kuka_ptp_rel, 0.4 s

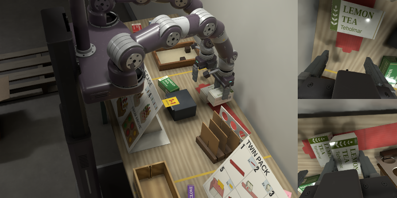R joints -14 81 5 64 0 30 7, 532 -69 101, 0 0 -100, 13 -99 0, 57. L joints -12 82 6 66 0 25 -69, 517 92 74, 0 0 -100, -99 -16 0, 94. Torso joints 954. Base. Camera -158 -1161 1316, 21 67 -71, 95 -30 0

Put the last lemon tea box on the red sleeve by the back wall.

R: PTP_REL {A1 -0.02, A2 -0.04, A3 0.02, A4 0.06, A5 -0.01, A6 -0.05, A7 0.03}
R: GRIP(53.9)
L: PTP_REL {A1 -0.09, A2 0.47, A3 0.02, A4 -0.40, A5 -1.07, A6 0.01, A7 0.02}
